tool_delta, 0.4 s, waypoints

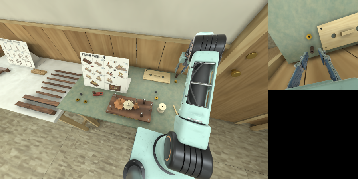R 421 591 623, 3 99 12, -96 0 27, 44. Base. Camera 692, 0 82 57, 100 0 0

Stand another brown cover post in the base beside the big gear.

R489492517501498501500
